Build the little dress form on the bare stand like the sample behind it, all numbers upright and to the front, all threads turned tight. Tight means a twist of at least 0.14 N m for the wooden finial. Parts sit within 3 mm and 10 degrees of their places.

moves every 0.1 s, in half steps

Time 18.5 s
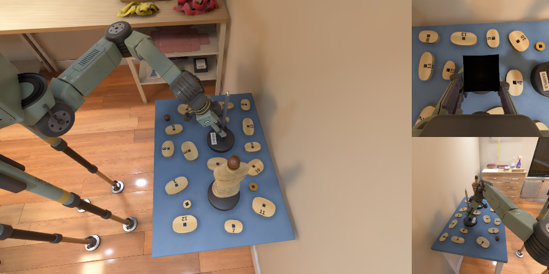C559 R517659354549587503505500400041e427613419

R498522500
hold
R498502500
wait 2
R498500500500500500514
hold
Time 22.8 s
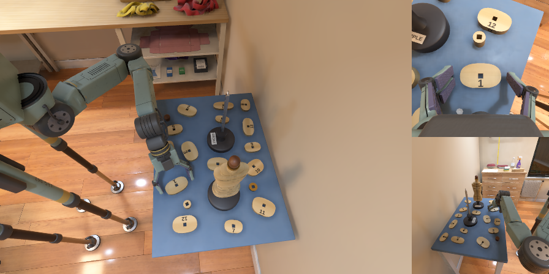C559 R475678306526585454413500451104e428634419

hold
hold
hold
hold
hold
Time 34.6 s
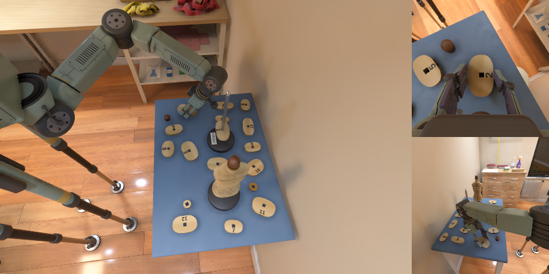C559 R483677392455587518537500593055e430601415

hold
R502482500
R501460498500500498500
R502438491501492496500
R502422485502480491500
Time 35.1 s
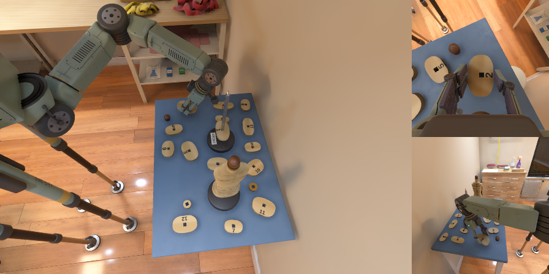C559 R483670391456588517535499594055e428597415

R505410478503466487500
R507402471504454483500
R510400466504444483500
R511404464502438483500e474460494
R513406462500434484500e475474500
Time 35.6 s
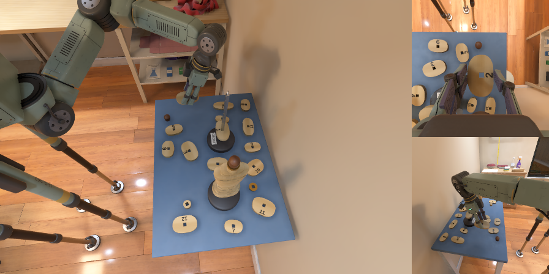C559 R485642382467594501486495599055e421584413

R510410460498432486500e478486504
R512412460497430488500e483492504
R512416460496430491500e487500507
R514414459492428494500e488494503
R516416459489430497500e494494500
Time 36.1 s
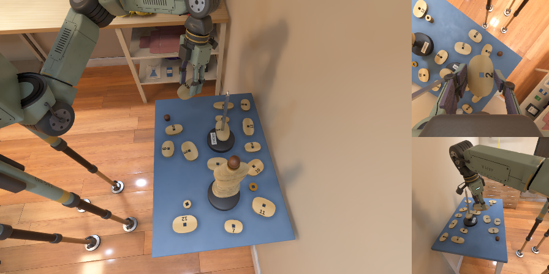C559 R489619372482596480430502571055e417581414

R520414458487430499500e501498498
R526416458486430502500e509500496
R541422458483432504500e528506489
R559432458481436507500e538498478
R577458464482444509500e553506472
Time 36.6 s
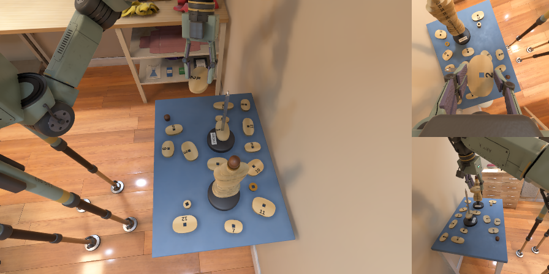C559 R499599361497592460402505518055e421580411

R589480469484450508500e562516469
R587500476486460508500e558520470
R572506482491474504500e544510472
R552506487496486501500
R537506491
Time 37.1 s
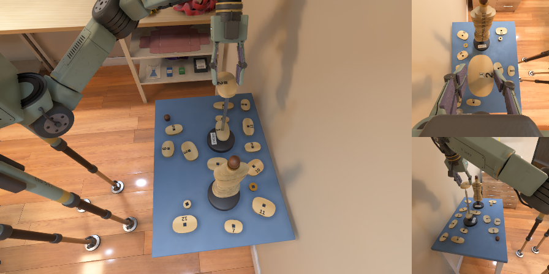C559 R517598355503588452400500492055e435583403

R519504495
R506502499500500500500
R500500500
hold
R500504500
R500512500
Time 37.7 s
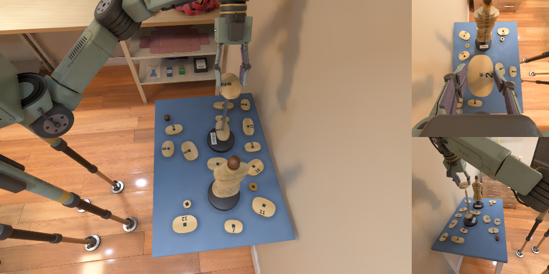C559 R519599355504588452400500492055e437583401

R498520500500498500500
R500524502
R500522502
R500520500
R500520500
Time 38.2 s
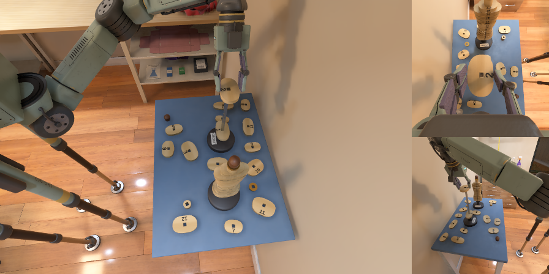C559 R519604355504588452400500491055e436586404

R500520500
R500520500
R500526500
R500536500
R500550502
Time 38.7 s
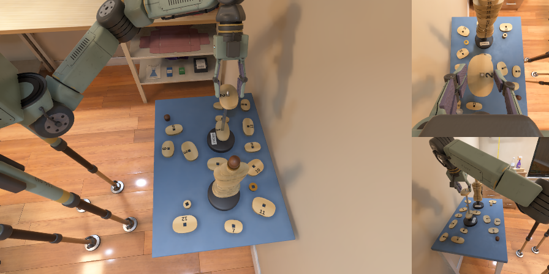C559 R519611355504588452400500491055e435589406

R500564500
R500578500
R500588500
R498596500
R500596500
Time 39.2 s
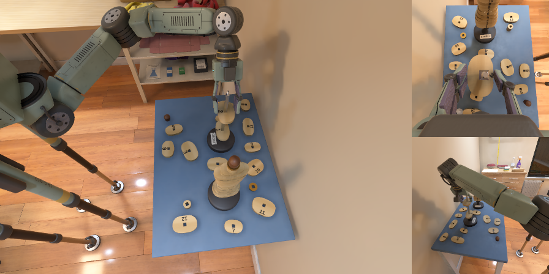C559 R519632355504588452400500491055e433598412

R500592500
R500582500
R498568500
R499554502
R500538500
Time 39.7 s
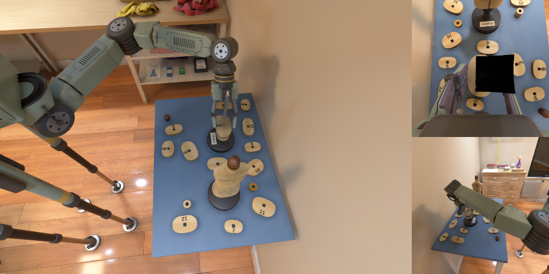C559 R519652355504587452400500491055e432608415

R500526500e499522504
Re500514502
hold
R500502502
hold
R500502500500500500514
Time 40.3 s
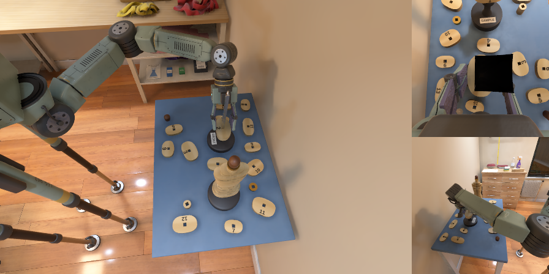C559 R519655355504587452400500491055e432611416

R500502500
hold
hold
hold
hold
R500498502
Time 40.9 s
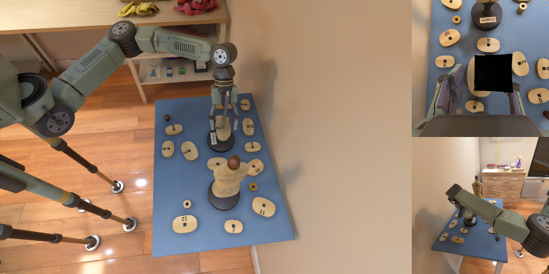C559 R519655355504587452400500491069e432611416

R498490515
R494480533500498500500
R486472549500492500500
R473468556500486500506
R451472550502478500500
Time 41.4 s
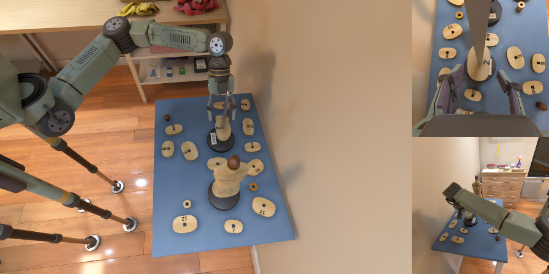C559 R516650364507587452401500485069e426608419

R428482533502472501500
R414498502500470502500
R415514468498470500500
R424526437498476500500
R431532419498484500500e459488509
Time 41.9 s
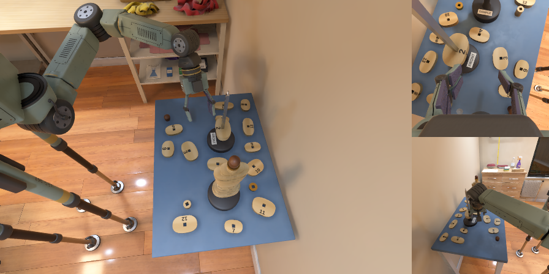C559 R496651361519588456408501461075e403602427

R449538414e492492500
R463546419498498500500e510498498
R475552436e519504495
R484552455e520510497
R494544477e515516500
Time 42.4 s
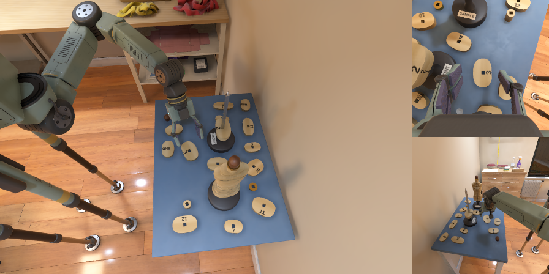C559 R486663343521587456409500458075e404602427

R498534490
R500520498
hold
hold
hold
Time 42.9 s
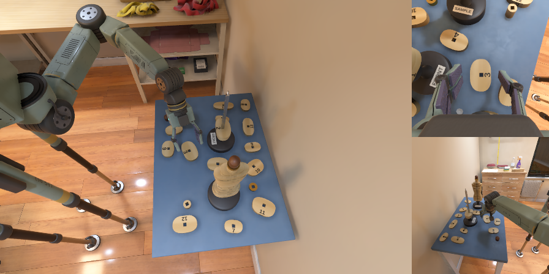C559 R486667342521587456409500458075e405604427

R501516498502500500500
R501532498
R500540498
R500538500
R500528500
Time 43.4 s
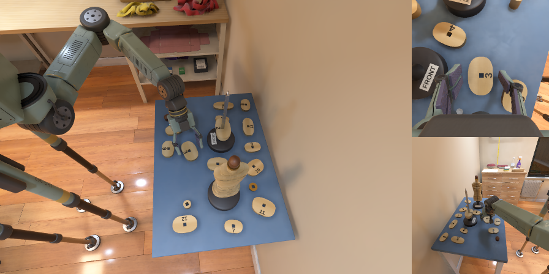C559 R486675341521587456409500458075e407606427

R500520500
hold
hold
hold
R500500502500500502475
hold
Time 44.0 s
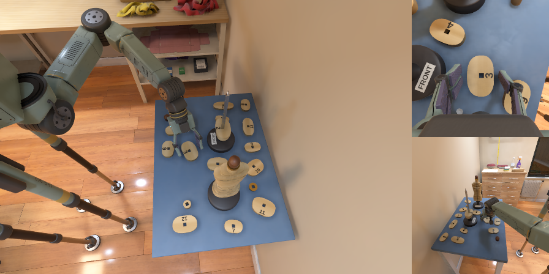C559 R486677342520588456409500458074e407607427

R500500500
hold
hold
hold
hold
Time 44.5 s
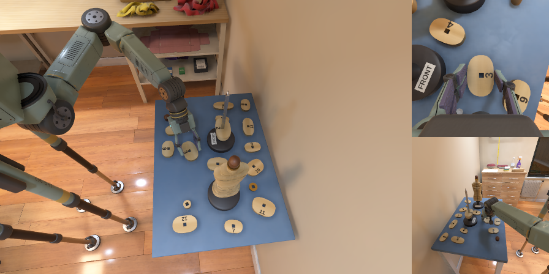C559 R486677342520588456409500458056e407607427

hold
hold
hold
R500484500
R500464500
R502440501500502500500
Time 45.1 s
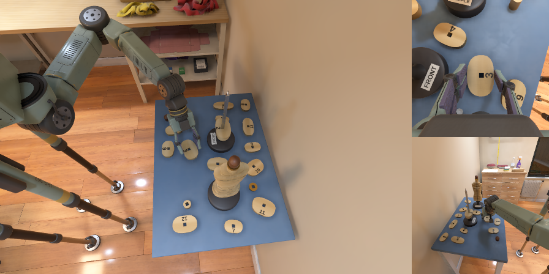C559 R486672342520588457409500458056e407605427

R504426501500504500500
R504410501500506500500e497478495
R505398503500508500500
R507390504500512500500
R509392502498512500500
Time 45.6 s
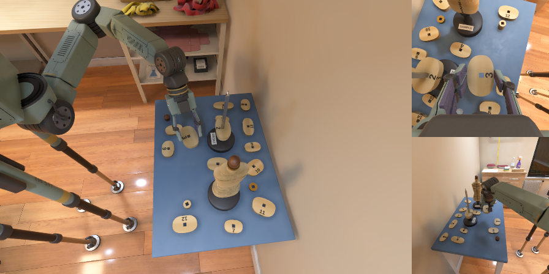C559 R487650342518588456407500463056e406598425

R511388501498514500500
R513388503500514500500e521474484
R514390505500516500500
R516392504500516500500
R518390508500516500500
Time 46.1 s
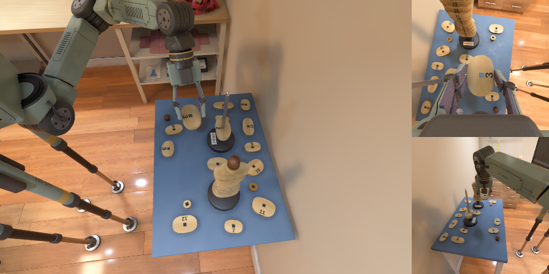C559 R491618344511588453403500477056e411590421

R525392508500514500500e548480471
R541404514500512500500e566498468
R560424524500512500500
R578456531500512500500
R588480535500510500500
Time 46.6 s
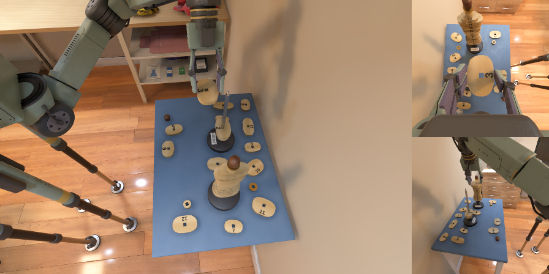C559 R503598348506588452401500488056e426586411

R580500531500506500500
R567506526
R548508519501500498500
R533508514
R518506508
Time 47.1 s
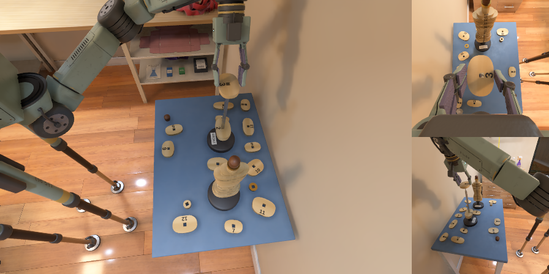C559 R518598355504587452400500492056e437586402

hold
hold
hold
R500512502
R500522502
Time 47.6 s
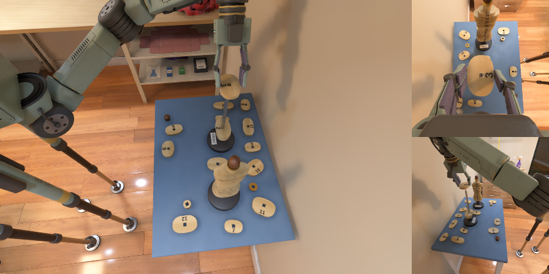C559 R519600355504588452400500491056e438587402

R500524502
R500520500
R500520500500500502500
R500520500
R500518500
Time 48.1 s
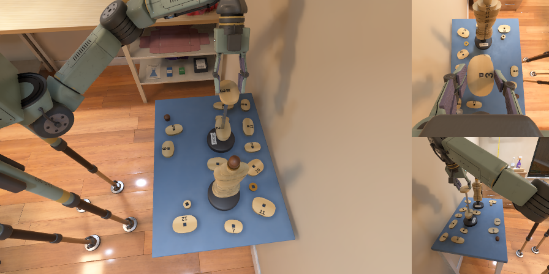C559 R519606355504588452400499492056e437589404

R500520502
R500526502
R500534500
R500546500
R500556500
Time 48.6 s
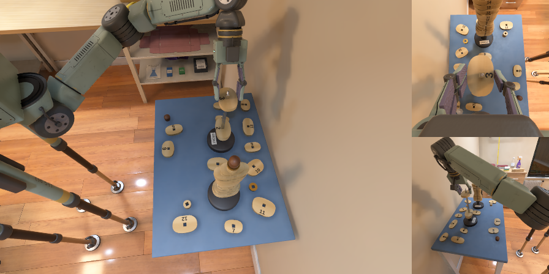C559 R519613355504588452400500491056e436593407

R498572500
R500582500
R500590500e493552522
R500590500
R500588500
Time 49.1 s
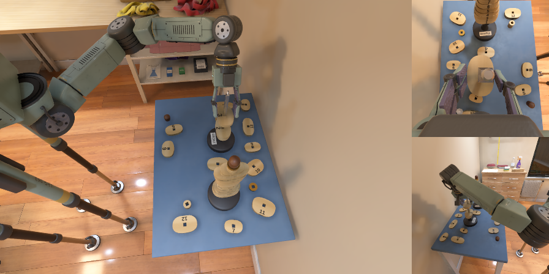C559 R519637355504588452400499491056e434605413

R500580500
R500564502
R499550502
R498536500
R500522500
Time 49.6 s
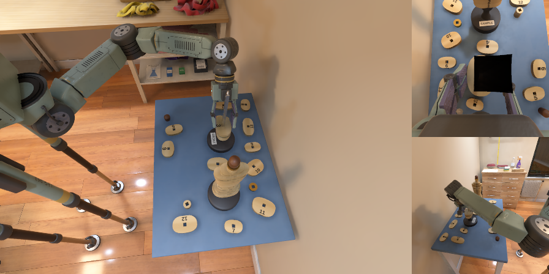C559 R519651355504588452400500491056e433613415

R500510500
hold
hold
R500502500500500500514
hold
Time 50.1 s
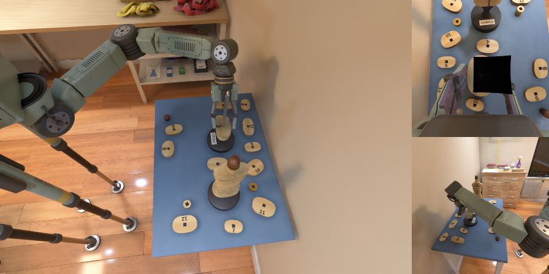C559 R519652355504588452400500491057e433613416

hold
hold
hold
hold
R501492510
R500480525
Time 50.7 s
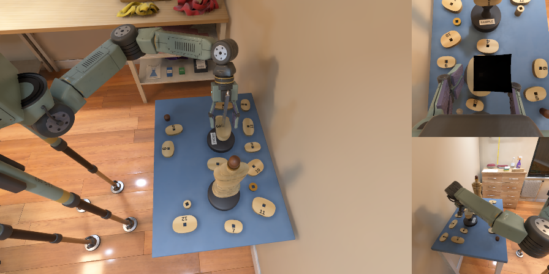C559 R519652355504588452400500491070e433613416

R503466536500508494500
R508452539504524484500
R515442533510542473497
R523438519511556464500
R528436503514566459500
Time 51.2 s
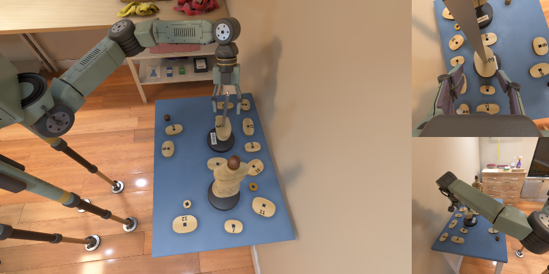C559 R521641364507589455402514513069e434608414

R529442491516570459500
R528446482518572458500
R527452478518572458500
R524458473519572460500
R523464467521574462500
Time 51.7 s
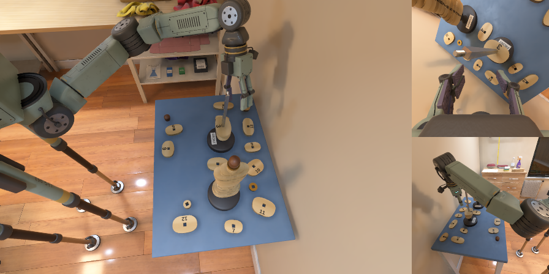C559 R529625359514592462447539575067e440603407

R520468464522572463500
R517472461522572463500
R510480458522572465500
R503486456524574467500
R496494453527574468500
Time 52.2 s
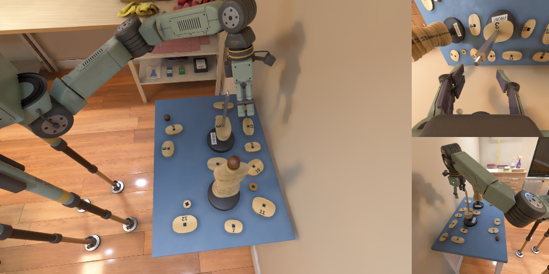C559 R532619349521593470517527595067e445600402

R490502453527574468500e507508496
R483512459527574470500
R480520464530574472500
R477526469530574474500
R477528473531574476500
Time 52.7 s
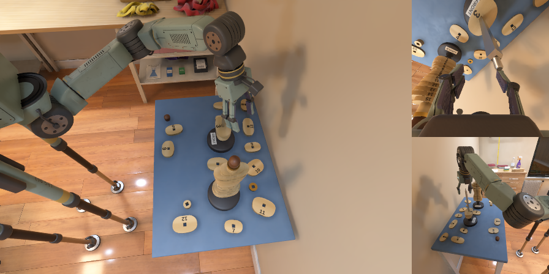C559 R528622338529593478577491564067e445602403

R475532475533574477500
R475536475534574479500
R478538479534574481500
R479540481536576480500
R477540483539574482500
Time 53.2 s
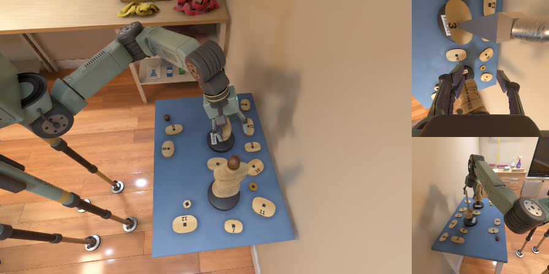C559 R522632332536592485593463495067e444605405

R477542483539572484500e498514507
R480546485540572486500
R482552486540572486500
R482556488542574487500
R482558488543572489500
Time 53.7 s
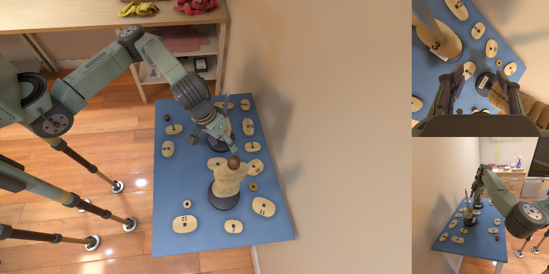C559 R517645328542590494560467427067e443608407

R483560492541568491500
R486564493541566491500
R488564495537558492500
R493558496531546494500
R495550497522532496500
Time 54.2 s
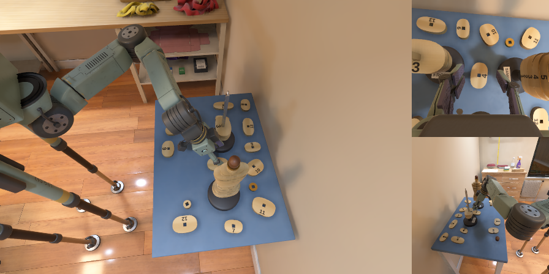C559 R513661326548588501510495401067e443608407

R498542499510516499500e502518501
R500528500e502520501
R500512500
hold
hold
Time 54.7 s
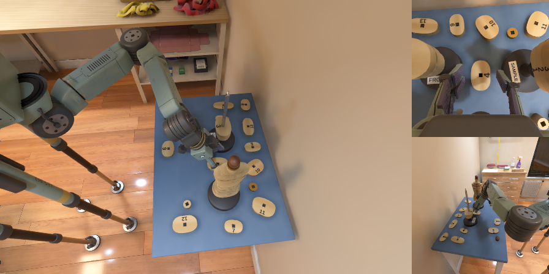C559 R513667326548588501503500400067e443611407

R500500500
R500510500
R500526498
R500536498
R500540500
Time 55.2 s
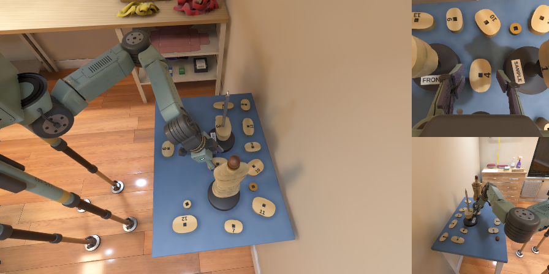C559 R513673326548588501503500400067e444613406

R500532500
R500524500
R500514498
hold
hold
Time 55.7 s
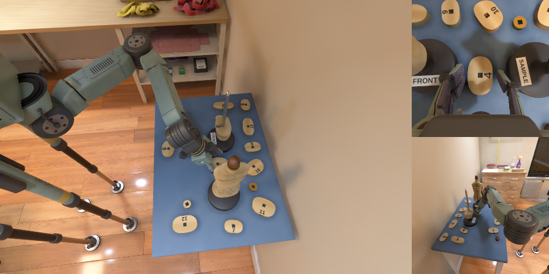C559 R513677326548588501503500400067e444616406

R500500502500500500479
hold
R500500500
hold
hold
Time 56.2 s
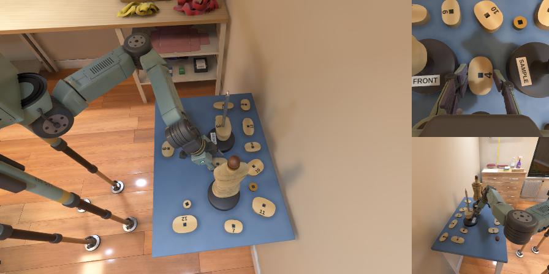C559 R513677326548588501503500400052e444616406

hold
hold
hold
R500480500
R500458500498498500500
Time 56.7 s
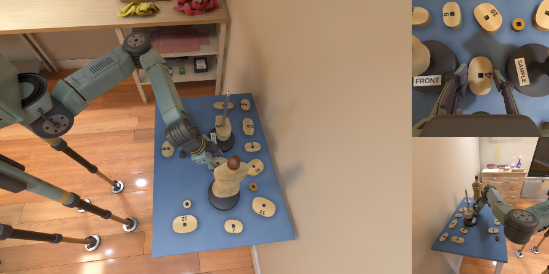C559 R513676326548588501503500400052e444615406

R498444500488484501500
R500436500476464504500
R500436500467448507500e499506502
R500434500461436508500e499506502
R500438500457432509500e499506502
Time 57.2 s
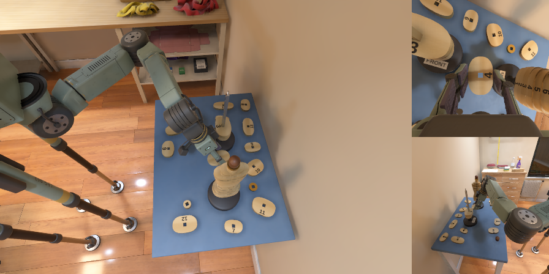C559 R513658326544590496543475413052e443613407

R500440500457430511500
R500446500458428513500
R500450500460428512500
R500450500458426515500
R500452500459426517500
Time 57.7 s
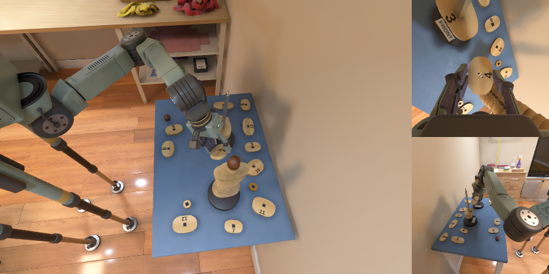C559 R513644326538592488587461471052e443613407

R500456500463428518500
R502454500463428518500
R500454500464426520500
R500456502464426522500e506494492
R500456502467426523500e504488493
